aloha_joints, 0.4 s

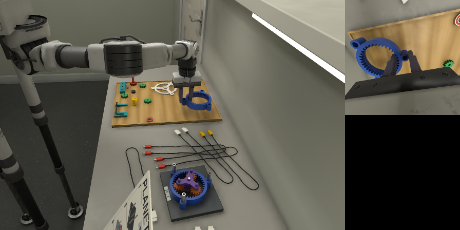R joints 38 101 -104 98 -81 75 144, 759 82 70, 1 0 -100, -100 -7 -1, 30. Torso joints 638. Base. Camera 587 -802 641, 11 80 -59, 99 -12 2
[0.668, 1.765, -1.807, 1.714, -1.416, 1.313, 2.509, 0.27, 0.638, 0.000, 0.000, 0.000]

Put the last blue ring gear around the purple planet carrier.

[0.892, 1.830, -1.745, 1.819, -1.360, 1.342, 2.629, 0.00, 0.639, 0.000, 0.000, 0.000]
